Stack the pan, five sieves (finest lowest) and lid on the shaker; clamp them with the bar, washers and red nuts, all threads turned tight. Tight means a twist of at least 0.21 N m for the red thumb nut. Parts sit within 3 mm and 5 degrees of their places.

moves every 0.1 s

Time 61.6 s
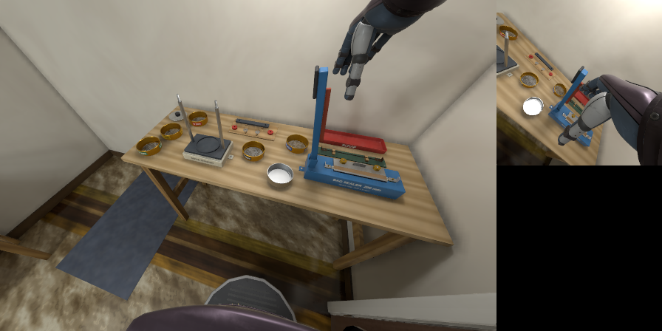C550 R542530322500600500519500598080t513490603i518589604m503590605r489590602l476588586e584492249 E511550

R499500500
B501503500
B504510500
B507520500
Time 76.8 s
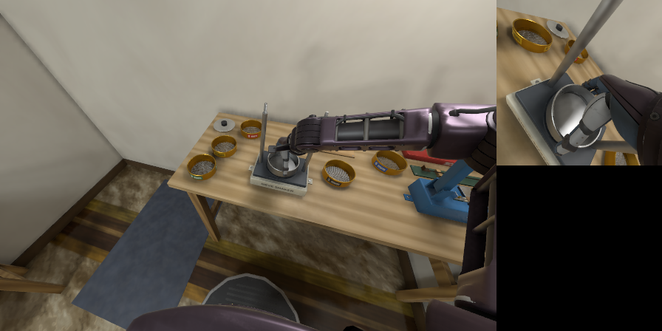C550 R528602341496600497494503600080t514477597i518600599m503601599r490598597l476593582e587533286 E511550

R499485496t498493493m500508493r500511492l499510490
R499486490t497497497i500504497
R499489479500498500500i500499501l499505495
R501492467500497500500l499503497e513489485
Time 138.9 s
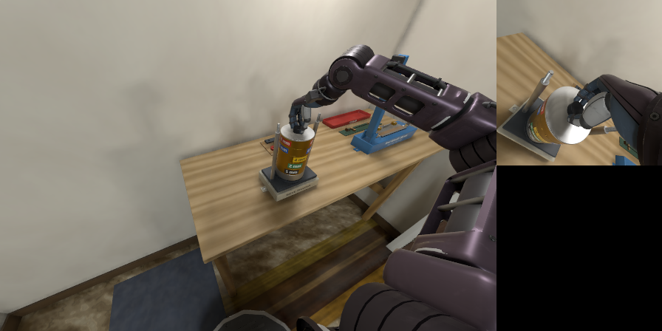C542 R538564361499600499458500591025t512520605i517558606m503558605r489552602l477553592e590537292 E480542

R498491498t500490500i500510500m500511500r500511500l500514500
R497486499t500486500i500514500m500513500r500516500l499517500
R491485502t500490500i500510500l500514499
R484487507500501500500t500496500r500509500l501508499
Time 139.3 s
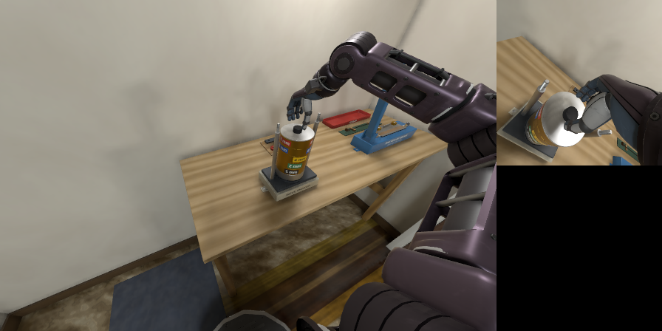C542 R536559362499600499458500591050t512508605i517571606m503571605r489568602l476571592e588535294 E480542

R472493515500502500500m501501500
R462500523
R459512528500501499500e473494521
R462524530e474500520
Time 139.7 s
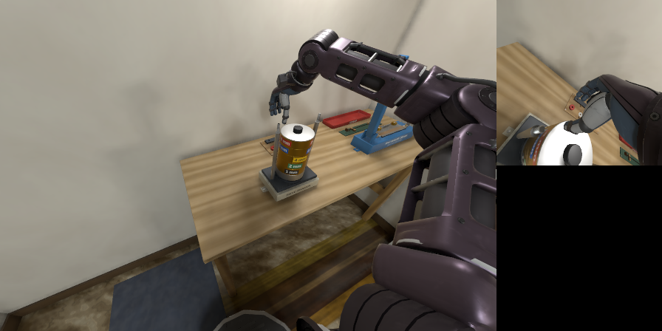C542 R522560372500600499460501592050t512508605i517571606m504571605r489570602l477573591e577530302 E480542

R470535529
R478543527
R485545523501499501500
R489542519
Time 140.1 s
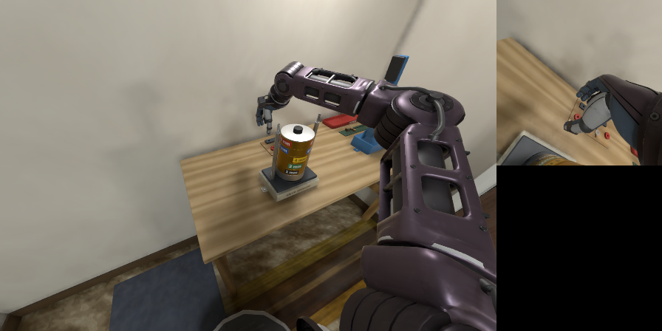C542 R514577383499600499459501591050t512508605i517571606m504571605r489571602l477573591e566534310 E480542

R493531513501499500500
R496521508
R497510502
hold
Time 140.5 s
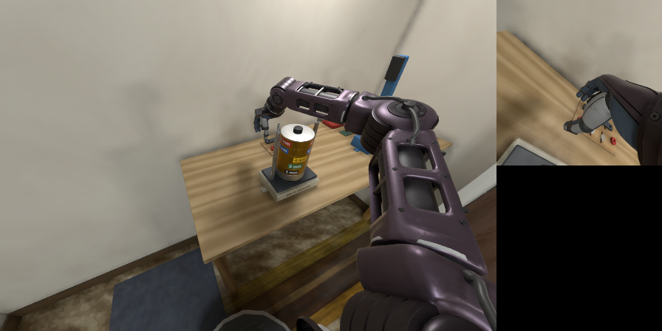C542 R513584386499600499459500591050t512508605i517571606m504571605r489571602l477573591e563539313 E480542

R499500498
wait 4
R499500497
hold
hold
hold
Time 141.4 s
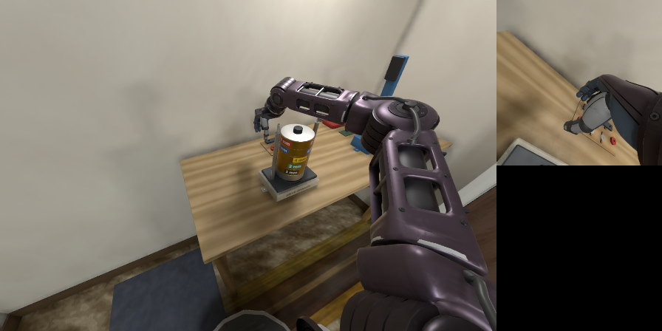C542 R513584386499600500459500591050t512508605i517571606m504571605r489571602l477573591e563539313 E480542

B500499501
B500493503
B501483506
B502473509
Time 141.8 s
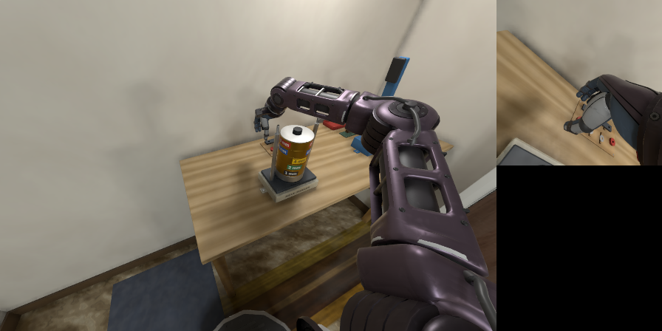C542 R513584386499600500459500591050t512508605i517571606m504571605r489571602l477573591e563539313 E480542

B502465513
B502457516
B503451518
B503445519
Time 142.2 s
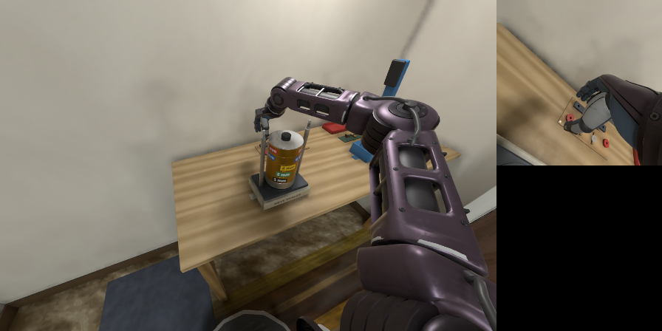C542 R513584386499600500459500591050t512508605i517571606m504571605r489571602l477573591e562539312 E480542

B503442521
R499501498 B504440522
B504439522
B504440522
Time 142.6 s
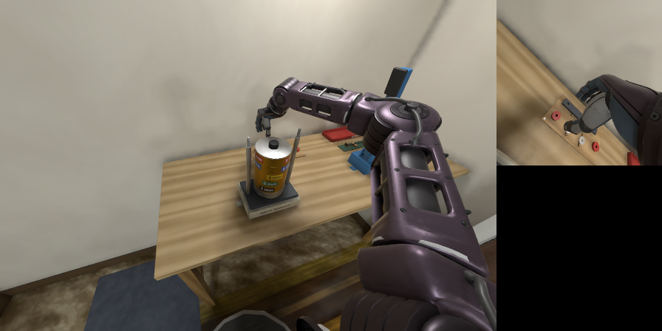C542 R517583387500600500459500591050t512508605i517571606m504571605r489571602l477573591e568539313 E480542

B504440521
B504444520
B503449519
B502456517
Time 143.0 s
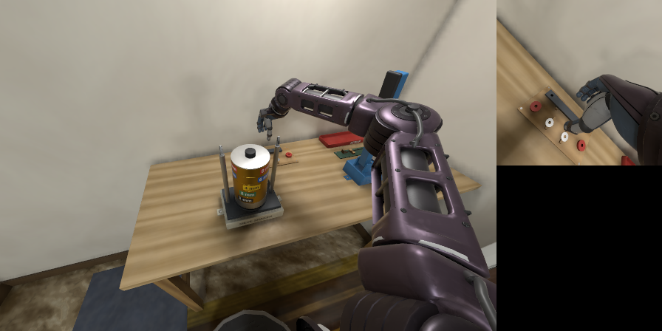C542 R517584387499600499459500591050t512508605i517571606m504571605r489571602l477573591e567540312 E480542

B502462514
B501471510
B501480507
B500489504
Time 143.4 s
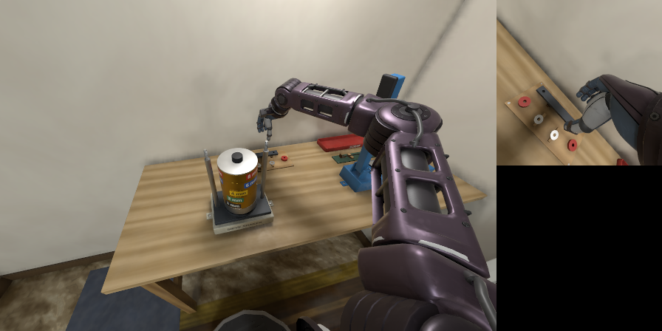C542 R517584387499600499459500591050t512508605i517571606m504571605r489571602l477573591e568539313 E480542

hold
hold
hold
hold
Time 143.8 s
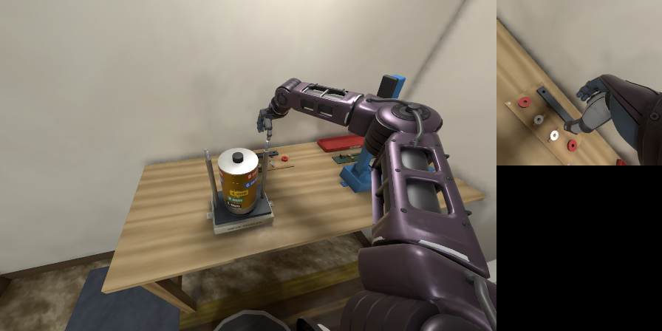C542 R517584388499600500459500591050t512508605i517571606m504571605r489571602l477573591e569540314 E480542

hold
R498506501500501500500t501502500m500499500l500499500
R496513504500503500500t501509499i500497499m500497499
R494524509500506499500t500503500i500500499m500499500
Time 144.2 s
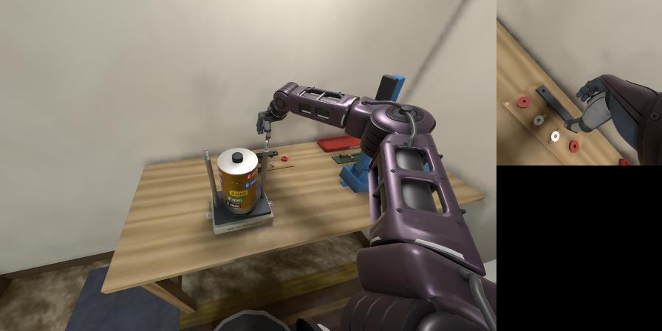C542 R516588389499600499461500592044t513513604i517569605m504569605r489571602l477572591e568541315 E480542

R493532513501508500500t500498500i500499500
R492540516501510500500
R493543517501510500500
R494542514500508499500
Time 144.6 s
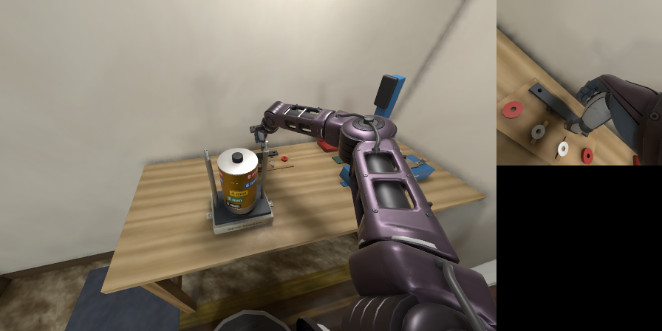C542 R514604396499600500474500597047t513509605i517569606m504570605r489571602l477572591e560548319 E480542

R496537511500506499500e478517507
R498526506
R499517502501502500500
R499508500
